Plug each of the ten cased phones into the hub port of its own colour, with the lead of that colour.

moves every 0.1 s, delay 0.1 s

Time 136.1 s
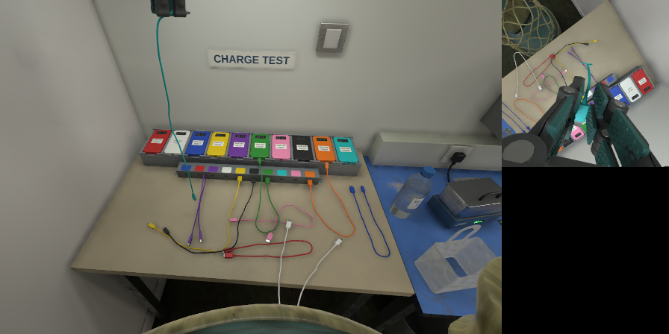C545 R463525377487599492450500587014e551455293

R485500506
R485501509e489505510
R485502509e489505511
R486509508e488505511
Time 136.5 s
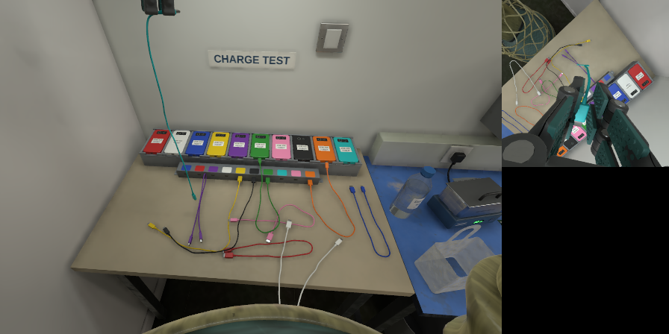C545 R457525380487599492453500588014e545457296

R486519508e488506512
R484533511e486509515
R483544513e484511518
R485550514e484512520
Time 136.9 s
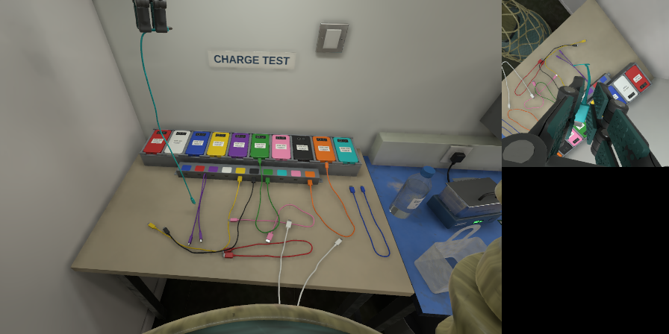C545 R450538385487599492453501588014e538461303

R489551513501500500500e486512520
R499551509e493511517
R511548507e502508514
R524543504e511504511
